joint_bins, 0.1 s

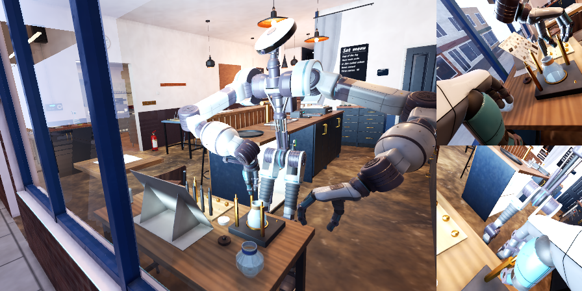R joints 83 12 -102 92 107 -93 -119, 438 85 879, -4 1 -100, -95 -32 4, 21, tips 21 37 153, 33 79 155, 9 79 155. L joints 31 74 -43 94 128 -44 -78, 569 432 891, 13 -23 -96, -47 84 -26, 68, tips 21 -14 153, 34 -102 155, 9 -102 154. Torso joints 554. Base. Camera 1310 658 1338, -73 -65 -22, -65 76 -6

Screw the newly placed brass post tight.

133 120 119 131 117 119 98 46 128 128 128 128 128 128 128 128 128 128 128 128 128 128 128 128 146 128 128 128 128 128 128 128 128 128 129 128 128 128
